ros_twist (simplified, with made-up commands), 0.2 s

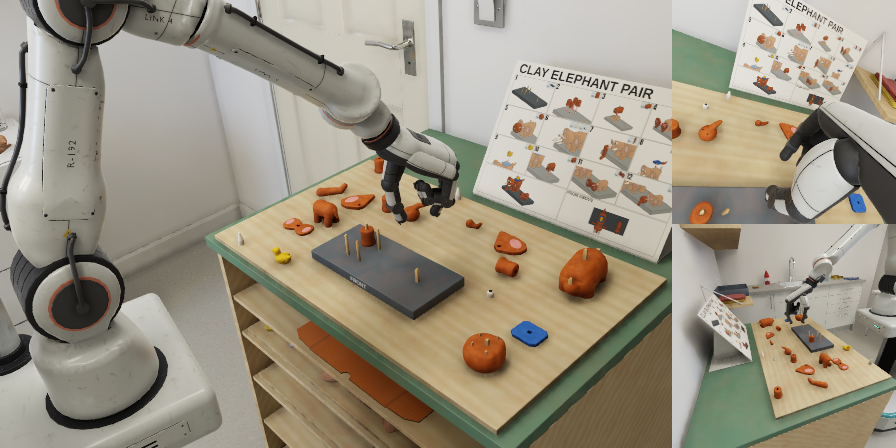R 651 55 125, -2 12 -99, 97 -25 -5, 26, tips 21 34 176, 22 100 178, 9 62 105, -14 57 94, -30 55 85. Base. Camera 69 -781 730, 38 77 -52, 86 -50 -11

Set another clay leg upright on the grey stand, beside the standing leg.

twist: {linear: {x: 0.063, y: -0.090, z: -0.002}, angular: {x: 0.10, y: -0.03, z: 0.29}}
gripper: {position: 0.026}
thumb: {thumb_x: 0.000, thumb_y: 0.000, thumb_z: 0.000}
index: {index_x: 0.000, index_y: 0.000, index_z: 0.000}
middle: {middle_x: 0.000, middle_y: 0.000, middle_z: 0.000}
ring: {ring_x: 0.000, ring_y: 0.000, ring_z: 0.000}
little: {little_x: 0.000, little_y: 0.000, little_z: 0.000}
cmd_vel: {linear: {x: 0.000, y: 0.000}, angular: {z: 0.00}}
